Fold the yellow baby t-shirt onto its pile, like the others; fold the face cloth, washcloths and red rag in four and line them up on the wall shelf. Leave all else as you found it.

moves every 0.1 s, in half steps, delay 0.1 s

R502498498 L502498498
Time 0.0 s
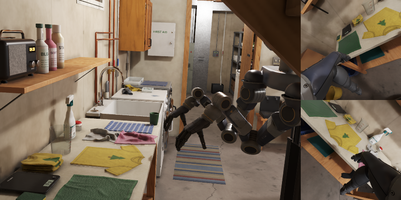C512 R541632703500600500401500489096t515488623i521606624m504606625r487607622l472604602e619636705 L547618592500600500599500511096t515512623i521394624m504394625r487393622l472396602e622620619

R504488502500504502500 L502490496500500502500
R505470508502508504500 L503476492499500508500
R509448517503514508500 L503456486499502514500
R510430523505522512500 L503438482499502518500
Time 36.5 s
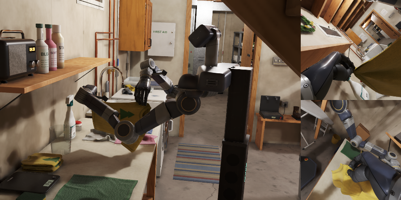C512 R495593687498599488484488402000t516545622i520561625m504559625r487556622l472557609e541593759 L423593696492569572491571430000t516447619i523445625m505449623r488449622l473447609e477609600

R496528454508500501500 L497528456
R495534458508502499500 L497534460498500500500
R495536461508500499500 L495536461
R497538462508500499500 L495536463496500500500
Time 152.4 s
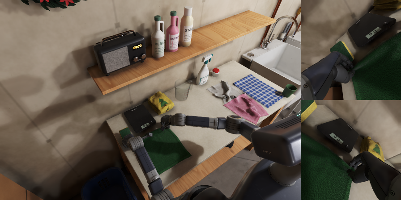C546 R514760434499600502448498585000t516545621i521560624m504559623r487558622l473560610e607708399 L459760401499600502552502415001t516457621i521441624m504441624r487443622l472441610e503731309

Rt503522488l500499500 Lt503475487
Ri500483494 Li499518493
Lm501508497r500501500
Rm501494498 Li499518493l500501500
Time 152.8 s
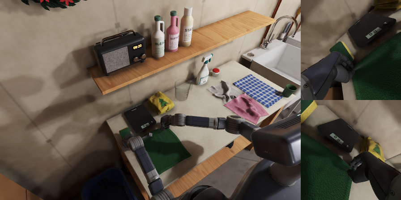C546 R514759434499600502448497585000t516545621i520560624m504558623r487556622l472559610e607708399 L459760401499600502552502415000t516456621i521441625m504442625r487445622l473443610e503731309

Rt503523488l500499500 Lt503474487
Rr500499500
Ri498483494 Lm500509496r500501500
Rt502524488m500494498 Li498519492
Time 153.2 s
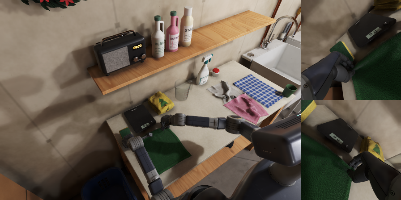C546 R514759434499600502448497585000t517545621i522560625m504558624r487556622l472558610e607708399 L459760401499600502552502415000t517456622i522441625m504442625r487446622l472444610e503731309

R503500497 L501498499l500501500
R505490494500502500500t503524487i499482493m500493497r500499500l500499500 L503486497501500499500t503474486
R508474491501502501500t503524487i499481493 L504470493503500500500i499520492
R509460487503500503500 L508458485504502501500
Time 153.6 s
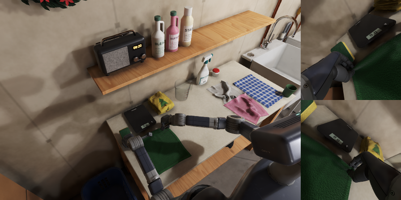C546 R514758433499600502449497586000t516545621i521560625m504558624r487555622l472557610e607708399 L459758401499600502552502415000t516456622i521440625m503442625r487447622l472445610e503731309

R512452481507500504500l500499500 L512452481507502504500
R514454478509500505500t503525486i500480492r500499500 L514454478509500505500
R516460474510500507500e520498505 L516460474510500507500
R518466471510500507500 L518464471510500507500
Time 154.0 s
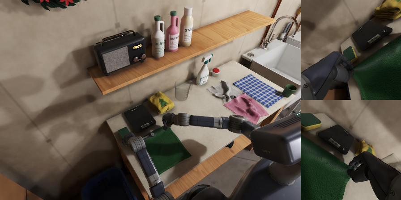C546 R516749430495600508449491585000t516545621i521560625m504558624r487554622l472556610e611708400 L461748397496600508551509415000t516456622i520440625m503442625r487447622l472445610e505732307

R520468469510500507500m501492497 L519468466510500507500
R521470465510500507500 L521468465510500507500
R522470463513500506500 L521472465510500507500
R522474463513500506500 L522476463512500508500
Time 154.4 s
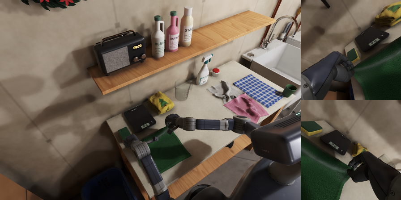C546 R520742423490598516450481584000t517545621i522560625m505558624r487554622l472556609e616710399 L465741390491598516550519416000t516456622i520440625m503442625r487447622l472445610e510736301

R524482462510500507500 L525482460512500508500
R526488459510500507500e521514492 L526486459510500507500
R526490456510500507500e521512492 L525490458510500507500m501510496
R526492456510500507500t502525487 L526492456510500507500t503474486
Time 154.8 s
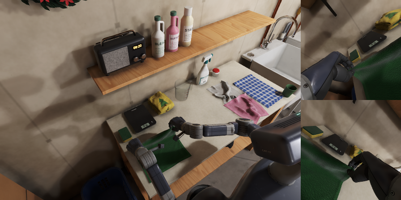C546 R525738415485596525451471582000t517545621i522560625m505558624r487554622l472556609e621713397 L470737382486596525549529418000t516455622i520440626m503442625r487447622l472445610e519740293

R528500457512500505500 L526498456510500507500r500501500
R526506456512500505500 L526506459510500507500
R526510459510500507500l500499500 L526510459512500508500
R526512459510500507500t502525486e522516485 L526512459512500508500
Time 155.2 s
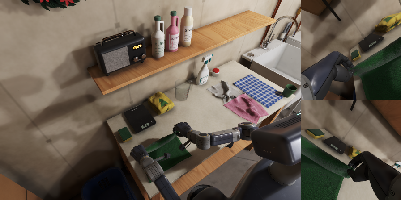C546 R530738406480592533452462579000t517546622i523560626m505558625r487554622l472556609e626717394 L475737373481593533547538421000t516455622i520440626m503442625r487448622l472445610e533742284

R525516460510500507500r500499500 L526516459510500507500
R524520462510500507500m500491496 L524520462510500507500
R522526463510500507500 L521526465510500507500
R519530466510500507500 L519530466510500507500
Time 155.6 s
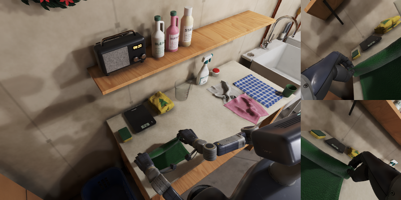C546 R535742398476588540455453576000t517546621i523560626m505558625r487553622l472555609e630721389 L480741365476588540545547424000t516455622i520440626m503442626r487448622l472445610e550739275

R518534468510500507500 L521534468510500507500
R517536469512500505500e508504494 L520536469510500507500
R515538471509500505500 L517538472509500505500
R514538475509500505500 L511540475509500505500e519478458
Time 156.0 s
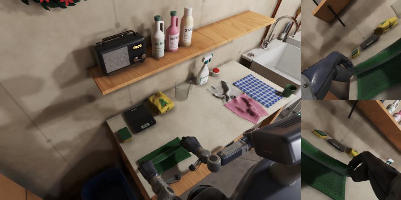C546 R539749392472584547457445572000t517546621i523560626m505558625r487553622l472555609e634724386 L484748359472584547543555428000t516455622i520439626m503442626r487448622l472445610e564733266

R512534481507500504500 L510534480509500505500e506484460
R508524485506500503500 L508526485i499521491e498488466
R505512491 L505514491501500501500e496494480
Le498498493
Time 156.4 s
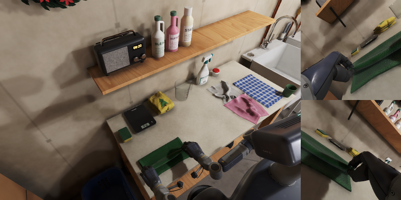C546 R541755388469580551459440569000t517546621i523560626m505558625r487553622l472555609e634725385 L485755355470581551541559431000t515455622i518439626m503442626r487448622l472445610e566729257

hold
hold
hold
R503498497501500501500 L503498494503500500500
R504498493 L504498490
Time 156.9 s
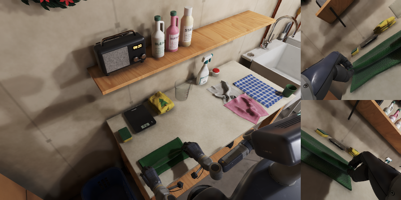C546 R541756388469580551459441569000t517546621i523560626m505558625r487553622l472555609e634725385 L485755355470581551541559431000t515455622i517439625m503442626r487448622l472445610e565729257

R505498491 L505500488501498501500
R505498491t502524487 L507498490i503521492
R504496496501500501500t501514493i498486495m500496498r500504500l500504500 Lt503485493i503515495m501505497r500496500l500497500
Rt499495500i498498498m499504499r500511500l500509500 Lt501504500i503502498m501497499r500492500l501493500
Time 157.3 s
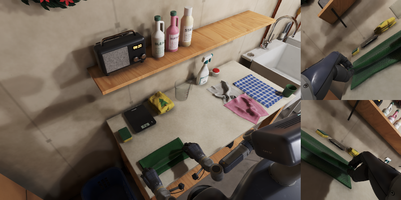C546 R542755387469580551459440569000t517546621i523560626m505558625r487553622l472555609e634725385 L486755353469580552541560432000t516455622i519439626m503442626r487448622l472445610e566727253

R501498499t498481503i499507500m499509501r501509499l500512500 Lt499518502i502494499m500491499r500488500l499487500
Rt498479503i499508500m500510501r500512500l500508500 Lt498521503i501492500m500490500r501491499l500489500
Rt499481503i500509501l500508500 L501498499t498520502i501492500r500491500l500491499
Rt500493501i500503500 Lt499507501i500496500m500497500
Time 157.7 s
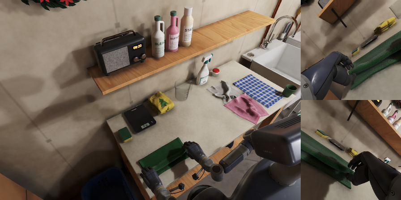C546 R542755387468580552459439568024t515528624i521567626m504567626r488566621l472567610e634725385 L486755353469580552542560432024t515472624i521433625m504433625r488436621l472433610e566727253

Rt500499500 Li500499500
Lt500498500l500499500
Rm500499500 Li500501500
R501498499 L501498499i500501500
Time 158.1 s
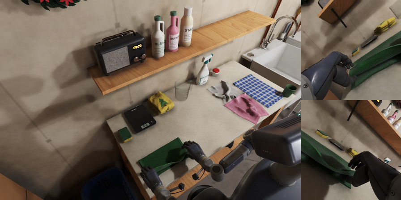C546 R542755386468580552459439568029t515525624i521569626m504569626r487569621l472571610e634725385 L486755353469580552542560432030t515476624i521431625m504431625r487432622l473429609e566727253

L501496499
R501496499
hold
L500498497
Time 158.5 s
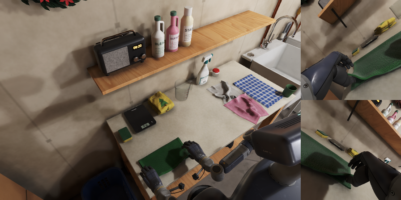C546 R542755387468580552459439568028t515525624i521569626m504568626r487569621l472571610e634725385 L486754353469580552542560432029t515475624i521432625m504431625r487432622l473429609e566727254

R501496499 L500496497
L501496499
hold
hold
hold
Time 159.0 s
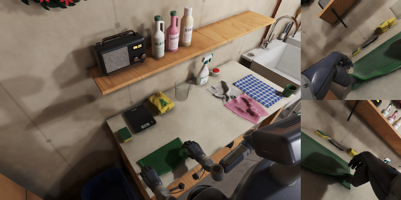C546 R542754387468580552459439568028t515525624i521569626m504568626r487569621l472571610e634725385 L486754353469580552542560432029t515475624i521432625m504431625r487432622l473429609e566727254

Le492500490
Le478498477
Le469498469
Le467498471
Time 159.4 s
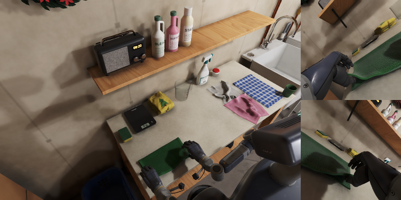C546 R542754387468580552459439568028t515525624i521569626m504568626r487569621l472571610e634725385 L486754353469580552541560432029t515475624i521432625m504431625r487432622l473429609e564727252

Le470498473
Le473496479
hold
Le479496484
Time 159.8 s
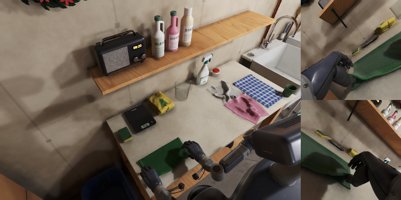C546 R542754387468580552459439568028t515525624i521569626m504568626r487569621l472571610e634725385 L486754353469580552542560432029t515475624i521432625m504431625r487432622l473429609e557726246

hold
Le478498483
hold
Le481496488
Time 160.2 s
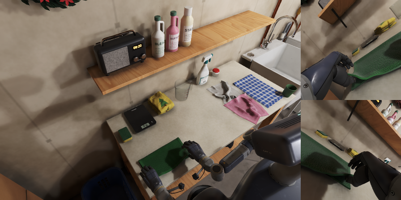C546 R542754387468580552459439568028t515525624i521569626m504568626r487569621l472571610e634725385 L486754353469580551541560432029t515475624i521432625m504431625r487432622l473429609e553726243

L501498499
Le482496490
R504500496499500499500 L503498497
R509498484496500496500 L511496485497500497500
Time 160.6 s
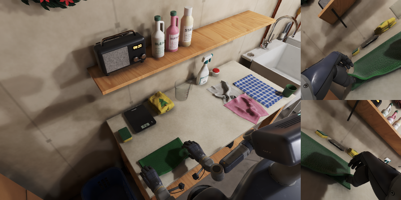C546 R542754387469580552459440568028t515525624i521569626m504568626r487569621l472571610e634725385 L486754353469580551541560432029t515475624i521432625m504431625r487432622l473429609e550725241

R517494472490500493500 L515494471490500493500
R525488460484500491500 L522488458484502491500
R528478457479500487500 L522480455479502487500
R520460469475500483500 L512462465474500484500e474494484
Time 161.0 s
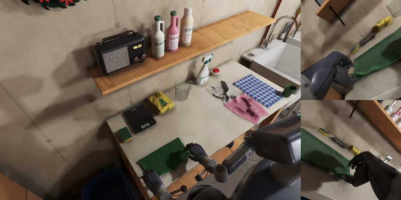C546 R546753380473586544456449573028t515525624i521569626m504568626r487569621l472571610e635725384 L490753346474586544544552426029t515475624i521432625m504431625r487432622l473429609e550721236

R508448485474498482500 L499448477472500483500e455518508
R490456493479486484500 L481448483479504487500
R476468497487474488500 L469456483485508492500
R469476496492468490500 L464460483490510496500
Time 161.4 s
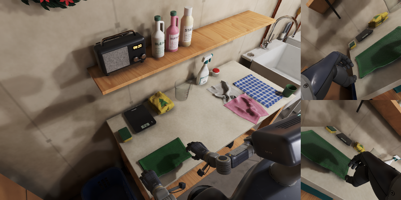C546 R546744376482595527445468577028t515525624i521569626m504568626r487569621l472571610e634728380 L488743340484594529547534418029t515475624i521432625m504431625r487432622l473429609e542722235

R469478496494466492500 L461462484494512497500
R467478497494466492500 L459462482494512497500
R467478497494468492500 L459462482494510497500
R467478497492468490500e476472535 L459462482494510497500
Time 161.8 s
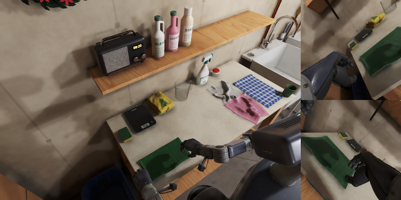C546 R539739375483597518425476562028t515525624i521569626m504568626r487569621l472571610e632726384 L480735337489596525540528413029t515475624i521432625m504431625r487432622l473429609e531727240

R467478497492466490500e475466540 L459462482493510496500
R466478496494466492500e476466538 L458460484491510498500
R467480495494466492500 L458460484493510499500
R469478496494466492500 L459460482496510499500
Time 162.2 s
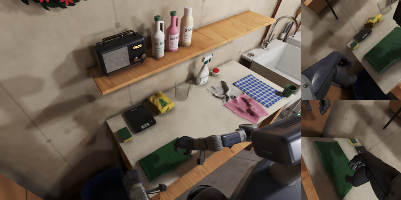C546 R531735375487599509411485542028t515525624i521569626m504568626r487569621l472571610e626719392 L471727334493598520533521408029t515475624i521432625m504431625r487432622l473429609e515725242

R466480496494468492500 L461462484496510499500e439466496
R461488492495468493500 L464468486496510499500e452474503
R457496488497466494500 L468476490499510499500
R454502485498464496500 L473482492500508500500
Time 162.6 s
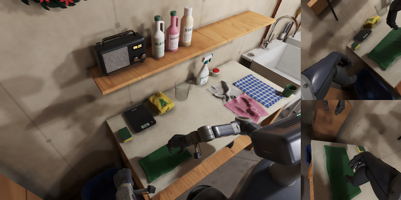C546 R524732374492600503403491522028t515525624i521569626m504568626r487569621l472571610e620711399 L463720331496598518527518405029t515475624i521432625m504431625r487432622l473429609e501718241

R452504484498466496500 L475484491500508500500
R451504483500466497500 L477486493499508501500
R451506483500466497500 L477486493500508500500
R452506484500466497500 L477486493500508500500
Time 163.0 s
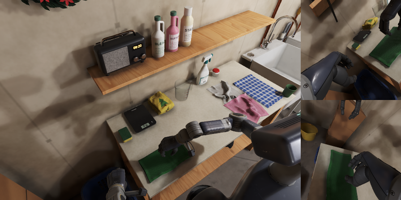C546 R511733370496600500400496492028t515525624i521569626m504568626r487569621l472571610e610705401 L456717329497598517520517403029t515475624i521432625m504431625r487432622l473429609e496713240

R452506484500464497500e448472498 L475486491501508501500
R451504483501464496500e445470496 L474486493501510501500
R454504483501468499500e444476487 L477486493500508500500e478494515
R464504486501474499500 L483488495499506501500e481504521
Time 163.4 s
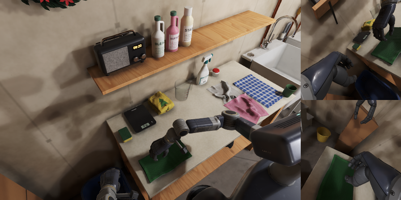C546 R500734366499600500406499467028t515525624i521569626m504568626r487569621l472571610e598700401 L450714328498598518513518402029t515475624i521432625m504431625r487432622l473429609e492709241

R475502491500482500500 L490492496499504501500e488504516
R490500496500490500500 L497494497500502500500e493502510
hold
hold
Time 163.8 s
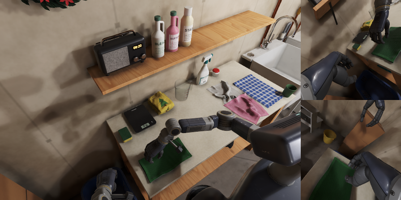C546 R495735365500600500410500456028t515525624i521569626m504568626r487569621l472571610e591697398 L448712327499598518510518402029t515475624i521432625m504431625r487432622l473429609e489710244

R504498498
R501500499t500496500i500504500m500505500r500505500l501505500
R496508496500498500500t500492500i500508500m500508500r500508500l501508500
R487516494t500493500i500507500
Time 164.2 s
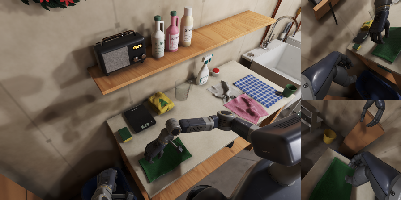C546 R495735365500600500410500456032t515523624i521571626m504570626r487571622l472574610e591697398 L448712327499598518511518402029t515475624i521432625m504431625r487432622l473429609e489710244

R478526488501496499500
R474532487501494499500
R472534486501494499500
R471534485501494499500
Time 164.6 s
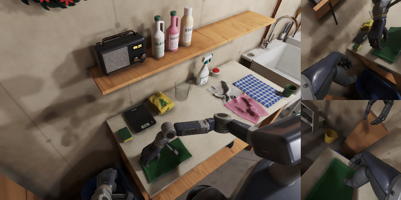C546 R490740363501600501412501453043t515518624i521576626m504576626r487577622l473579610e586698395 L448712327499598518511518402029t515475624i521432625m504431625r487432622l473429609e489710244

R472536486501494499500
R475538489501494499500
R484542494
R494542497
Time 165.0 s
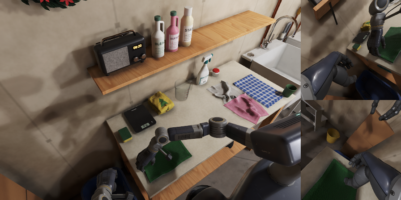C546 R483750360503600502414504449044t515518624i521576626m504576626r487577622l473579610e580699389 L448712327499598518511518402029t515475624i521432625m504431625r487432622l473429609e489710244

R501536499500500500500
R503526500
R503512500
hold
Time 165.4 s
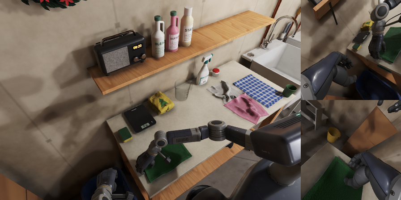C546 R483757360504600501414504449044t515518624i521576626m504576626r487577622l473579610e578702386 L448712327499598518511518402029t515475624i521432625m504431625r487432622l473429609e489710244

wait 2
R503500500
R503502500
R503504497
R503504497
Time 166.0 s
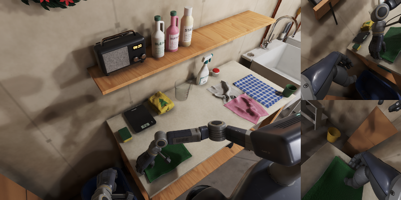C546 R483758360504600502414504449044t515518624i521576626m504576626r487577622l473579610e579702386 L448712327499598518511518402029t515475624i521432625m504431625r487432622l473429609e489710244

R503504500
R503506500
hold
hold
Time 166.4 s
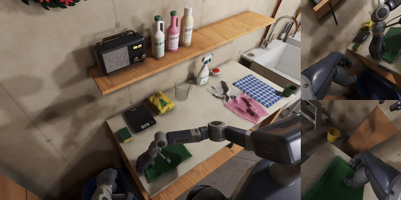C546 R483759360503600502414504448044t515517624i521576626m504576626r487577622l473579610e578702385 L448712327499598518511518402029t515475624i521432625m504431625r487432622l473429609e489710244

R504506501
hold
Rt501501500
Rt501503500i500499500m500499500r500496500l500497500
R504504501500500500500t501507499i500497499m500498499r500493500l500493500
Rt500504500i500496500m500497500r500497500l500498500
Rt500505500m500498500r500496500l500496500
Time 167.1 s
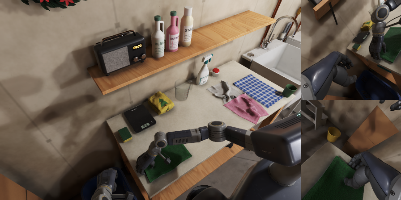C546 R483759360504600502414504448042t515518624i521575625m504575625r487573622l473576610e578702385 L448712327499598518511518402029t515475624i521432625m504431625r487432622l473429609e489710244

Rt501513498i500494499m500497499
R501506499t502522495i499490498m500494498r500497500l500496500
Rr500497500l500497500
Rt501513497i500494499m500495499r500497500l500496500
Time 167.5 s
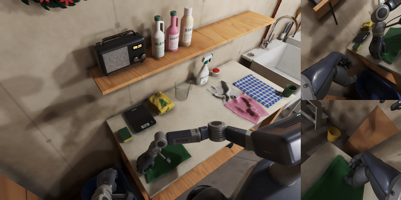C546 R483759360504600502414505448027t515527623i521568624m504571624r487570622l473572610e578702385 L448712327499598518511518402029t515475624i521432625m504431625r487432622l473429609e489710244

R504504498t500502500i500498500m500497500r500496500l500496500
R506504500t499497502i500500501m500498501r500496500l500496500
Rt499495503r500496500l500497500
R504506501t500493503i500501501l500497500
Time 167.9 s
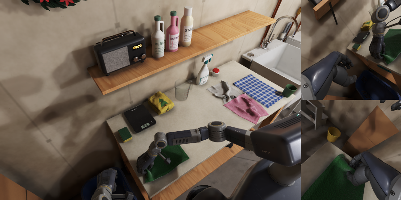C546 R483759360504600502414504448013t516537620i521564624m504566624r487566622l473568610e578703385 L448712327499598518511518402029t515475624i521432625m504431625r487432622l473429609e489710244

Rm500499500r500497500l500497500
hold
Rt499493502
Rt499492502i500501500m500500501r500501500l500502500
Rt499490503i500503501m500502501r500506500l500506500
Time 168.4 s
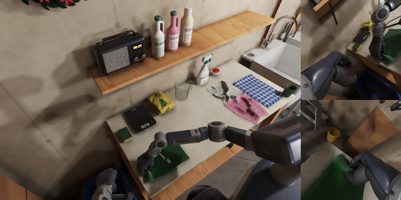C546 R482759360503600502414504448014t516536622i521565625m504566625r487561622l472563610e578703385 L448712327499598518511518402029t515475624i521432625m504431625r487432622l473429609e489710244

Rt499489502i500504500m500503500r500508500l500508500
Rt499488503m500503500
Rt500487503i501503500
Rt500489503i501499500m500499500r500499500l500499500
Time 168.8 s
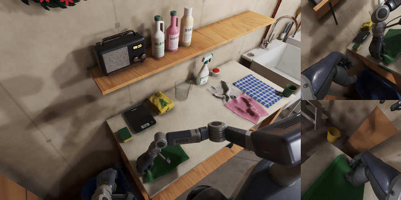C546 R482759360503600502414504448022t515532623i521569625m504569625r487569622l472571610e578703385 L448712327499598518511518402029t515475624i521432625m504431625r487432622l473429609e489710244

Rt500489502
Rt500496501i500496500m500497500r500497500l500497500
Rt500504499i499497499m500499499r500495500l500495500
R507508504t501512497i499494498m500497499
Rt502516496i499493498m500496499
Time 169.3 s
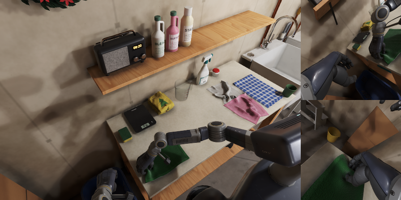C546 R482759360503600502414504448021t515530623i521566625m504566625r487566622l472568610e578702385 L448712327499598518511518402029t515475624i521432625m504431625r487432622l473429609e489710244

Rt502518495i500493498m500496499
Rt502517494i500492498m500495499r500498500l500498499
Rt501515494i500491498m500495499r500497500l500497499
Rm500494498
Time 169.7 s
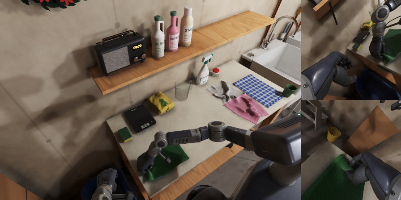C546 R483759360504600502414504448007t517541621i521562624m504564624r487563622l472565609e578703385 L448712327499598518510518402029t515475624i521432625m504431625r487432622l473429609e489710244

Rt502518492i500488496m500493498r500498500l500498500
Rt502522489i499486495m500492497r500498500l500498500
Rt502523489i499485495r500498500
Rm501492497r500498500
Rt503523489r500498500l500499500
Rt503524488i500484494m501491497l500498500
Rr500498500
hold
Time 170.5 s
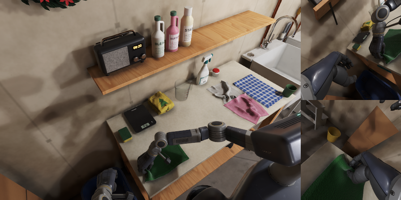C546 R483759360503600502414504448004t517542621i521561624m504562625r487558622l472559609e578703385 L448712327499598518511518402029t515475624i521432625m504431625r487432622l473429609e489710244

Ri499483494m500491496
R504506498
Rt502525488m500490496
Rr500499500l500499500
hold
R503498500500500500500i500482493r500498500
R504492501499500501500t503526487l500499500
R507484501497500503500m501489496
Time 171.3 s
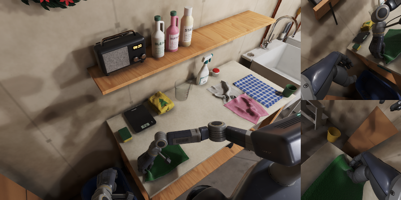C546 R483759360503600502415504448004t516542622i520561625m504561625r487557622l472558609e578703385 L448712327499598518511518402029t515475624i521432625m504431625r487432622l473429609e489710244

R513468504497500506500
R517456508496500510500
R520452510495500512500i499481493
R523456513492500512500r500499499l501499500
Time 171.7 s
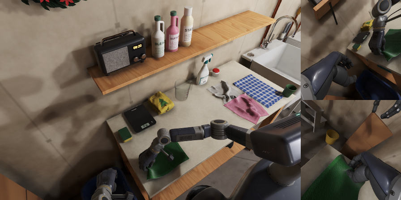C546 R485752361498600499415498448003t517543622i521561625m504561626r487556622l472557609e583703389 L448712327499598518511518402029t515475624i521432625m504431625r487432622l473429609e489710244

R529460515492500512500
R533464517492500512500t502526486m500489495
R536466519491500513500r500499500e549514520
R538470521491500513500
